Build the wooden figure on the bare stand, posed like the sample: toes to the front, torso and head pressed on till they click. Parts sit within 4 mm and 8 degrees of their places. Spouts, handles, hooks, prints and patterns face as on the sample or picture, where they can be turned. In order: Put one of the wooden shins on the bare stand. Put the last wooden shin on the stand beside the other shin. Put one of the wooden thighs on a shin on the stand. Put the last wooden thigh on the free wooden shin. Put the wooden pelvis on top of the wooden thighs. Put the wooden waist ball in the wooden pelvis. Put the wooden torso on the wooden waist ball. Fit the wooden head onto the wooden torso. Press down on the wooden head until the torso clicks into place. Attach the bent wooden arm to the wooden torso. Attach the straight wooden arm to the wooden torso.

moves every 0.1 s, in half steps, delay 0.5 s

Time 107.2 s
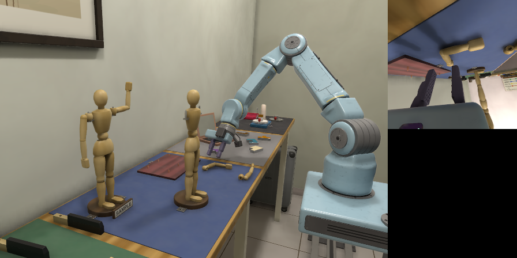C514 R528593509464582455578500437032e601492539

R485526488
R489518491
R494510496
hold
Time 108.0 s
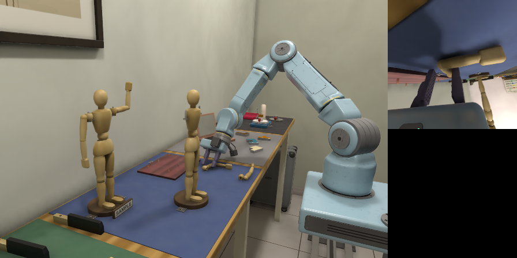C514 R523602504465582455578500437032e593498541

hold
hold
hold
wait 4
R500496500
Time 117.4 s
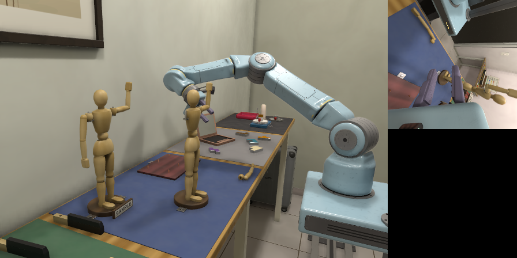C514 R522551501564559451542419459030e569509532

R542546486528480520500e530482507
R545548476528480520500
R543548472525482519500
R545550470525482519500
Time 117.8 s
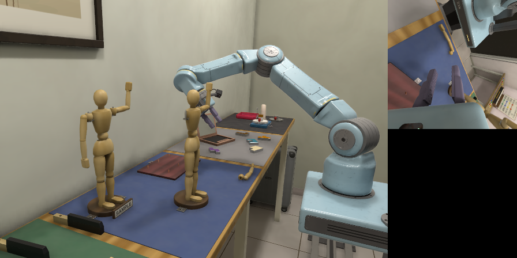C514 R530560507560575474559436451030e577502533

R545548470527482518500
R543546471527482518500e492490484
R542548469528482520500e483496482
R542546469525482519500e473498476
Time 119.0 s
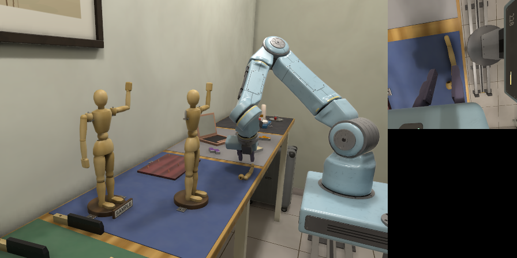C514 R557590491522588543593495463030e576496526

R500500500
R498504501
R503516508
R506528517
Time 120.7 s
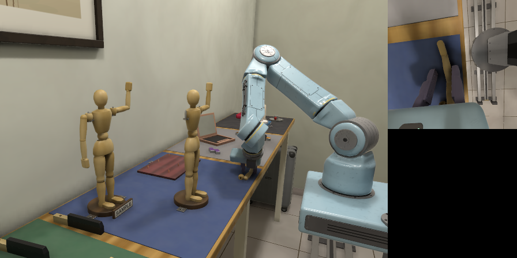C514 R560602495518587547594499466030e570503528

hold
hold
R500496500
R499478498
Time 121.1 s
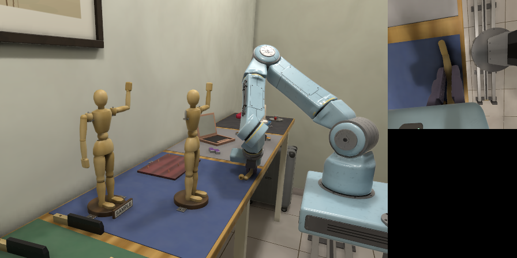C514 R560602495518587547594499466012e570503528

R496460495499502503500
R492456482495508510500
R486460467491512518500e523480500
R484464453489516523500e518488502
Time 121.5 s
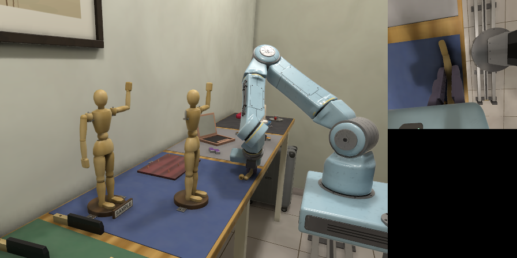C514 R560602495518587547594499466012e570503528

R482466447488520525500e513490500
R480466443486522528500e509490497
R482466443486520528500e507490496
R483464445486520528500e504490494
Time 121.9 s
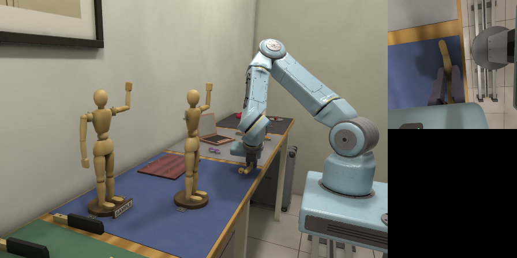C514 R559595493516588545593502463012e575497527

R483464445486522528500e501490491
R483466445486522528500e500490487
R482466443486520528500e499490484
R481464445486520528500e495488480
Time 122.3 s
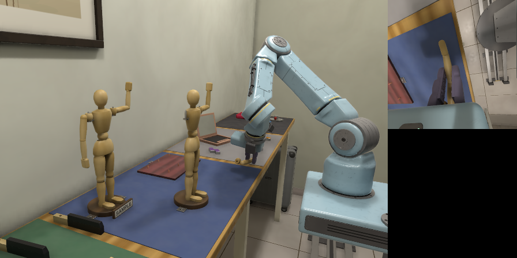C514 R556588484506593537587514452012e578494527

R479464446486520528500
R478466448486520528500
R476468449486520528500
R472468450486520528500
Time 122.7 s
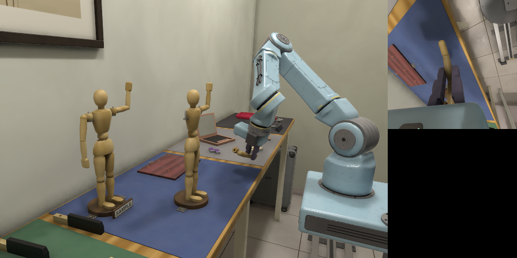C514 R551579470489596527571527435012e579492524

R467470454486522528500e487490468
R464470455486522528500
R460472459486520528500
R457472460486520528500
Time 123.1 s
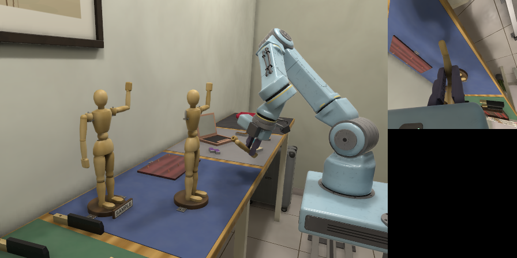C514 R547572458472594521554533423012e578489519

R453474461486520528500
R449476463487520530500e482496460
R445476464487522530500e479498458
R444476466486522528500e479498457
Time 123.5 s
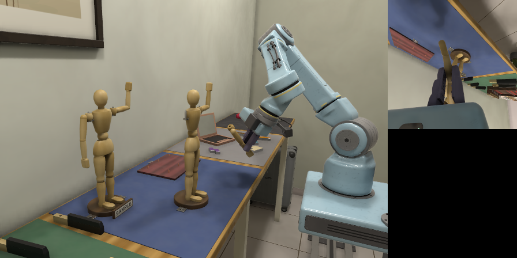C514 R540565448456588517533534412012e575486512

R444476466486520528500e480498454
R445476468487520530500e480500454
R445476468487522530500
R445476468486520528500
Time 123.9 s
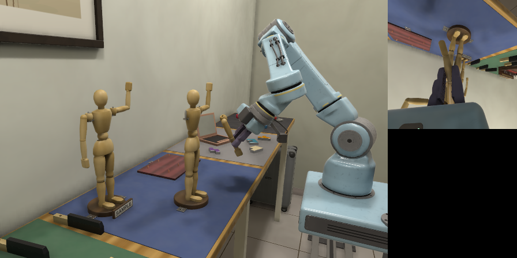C514 R529559439440578517512530405012e572484503

R447478468488520527500
R452480472489518525500
R462482475490514520500
R475488488492510513500
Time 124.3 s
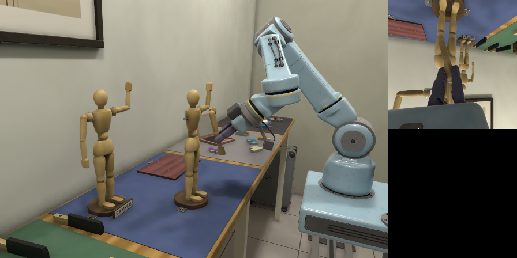C514 R518555433429568520494522403012e568484493

R487494492496506508500
R494498496
hold
R500500500500500500500
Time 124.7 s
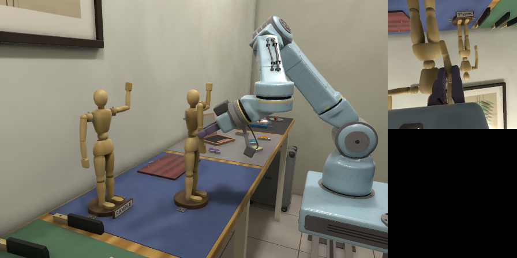C514 R505549425419552527474508404012e563485482

hold
hold
R484500508
R468500513501498502500e489514517
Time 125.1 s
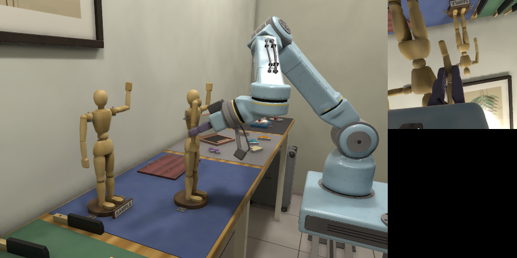C514 R501547423417547529468502405012e562486478

R465506514503496501500
R472510512
R484512508500498500500
R492514503
R500516500
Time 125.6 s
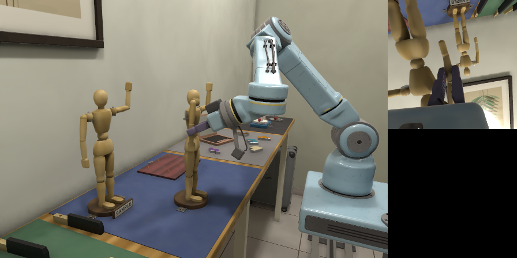C514 R499547424417547529468503405012e562486479

R501516497
R500516500
R500518500498500501500
R500520500
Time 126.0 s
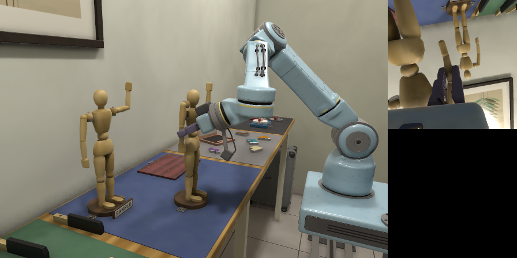C514 R494550426416547528470503405012e559489481

R498520501497500499500
R499518503
R501516502497500499500
R500512500
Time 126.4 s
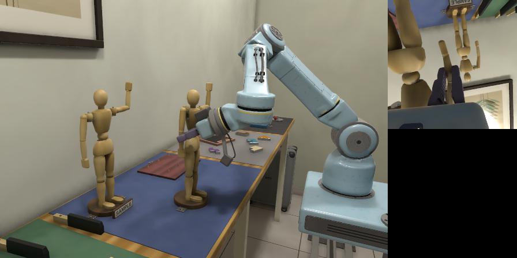C514 R494553426416547528470503405012e558490481

hold
hold
hold
R499506503497502499500
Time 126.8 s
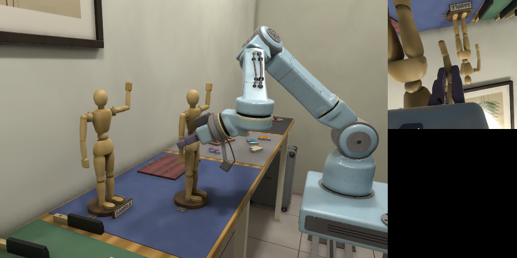C514 R494556426416547527471502404012e556492481

R499504503
R501502502500500500500
R501502502500500500510
R500502500500500500509
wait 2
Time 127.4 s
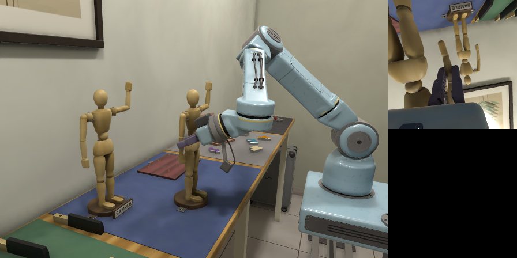C514 R494556426416547527471503404012e556492480

hold
R499500498
R501498496
R512492492
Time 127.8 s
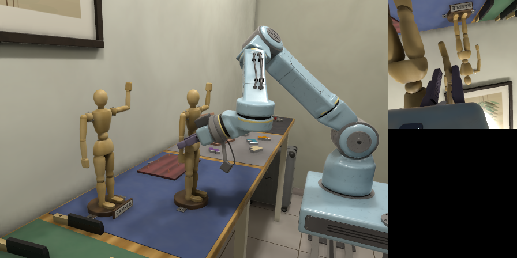C514 R494557426416546527471503404021e556492480

R530482488500500500540
R549472483500500500540e522476490
R563466480500500500540e530468488
R567464479500502500540e535464484
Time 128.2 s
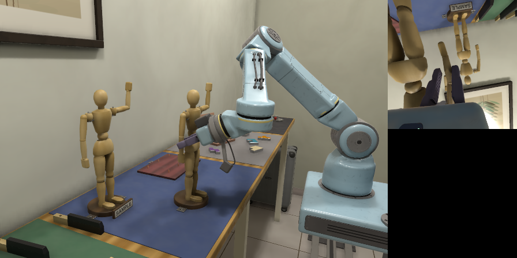C514 R494557426416547527471503404021e556492480

R565464480500502500531e535466484
R549472483
R532482489
R515492495
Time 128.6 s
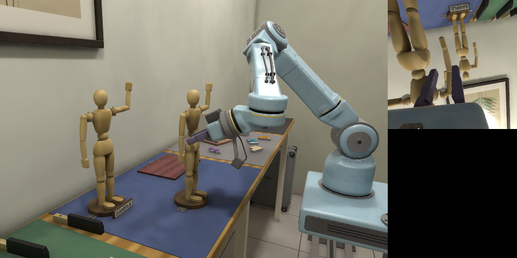C514 R502552423416547527471503404034e559489478

hold
R500500500
hold
hold
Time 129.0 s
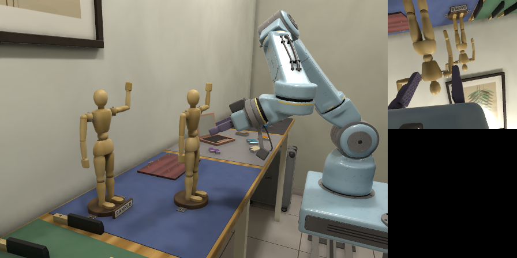C514 R514545419416546528470503405069e566482475

hold
hold
hold
hold
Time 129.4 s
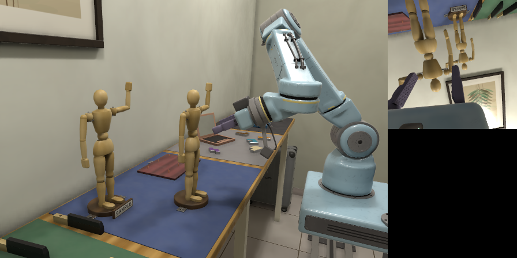C514 R515544418416546528470503405072e567481474

hold
hold
hold
hold
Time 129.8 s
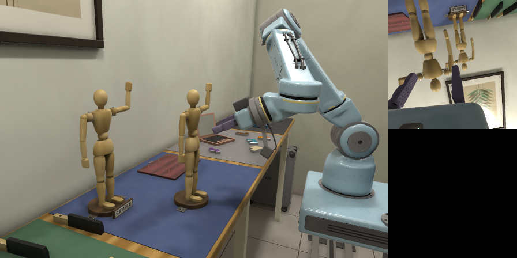C514 R515544418416546528470503405072e567481474

done
